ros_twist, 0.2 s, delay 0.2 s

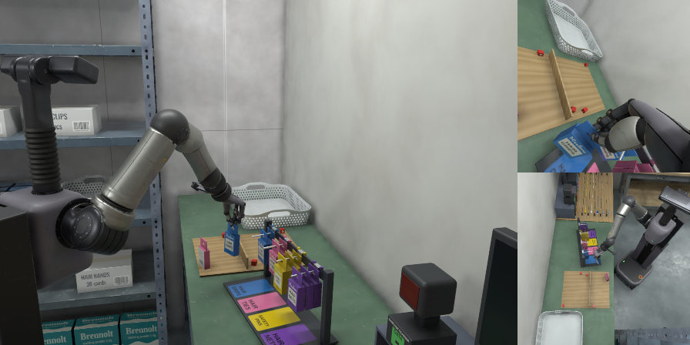R 548 -184 211, 0 0 -100, 95 -30 0, 0, tips 13 33 104, 20 44 105, 5 44 105, -8 35 49. Base. Camera -495 -945 721, 82 52 -26, 54 -84 1

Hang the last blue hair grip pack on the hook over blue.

twist: {linear: {x: 0.008, y: -0.060, z: -0.003}, angular: {x: 0.01, y: 0.02, z: -0.08}}
gripper: {position: 0.000}
thumb: {thumb_x: 0.000, thumb_y: 0.000, thumb_z: 0.000}
index: {index_x: 0.000, index_y: 0.000, index_z: 0.000}
middle: {middle_x: 0.000, middle_y: 0.000, middle_z: 0.000}
ring: {ring_x: 0.000, ring_y: 0.000, ring_z: 0.000}
cmd_vel: {linear: {x: 0.000, y: 0.000}, angular: {z: 0.00}}
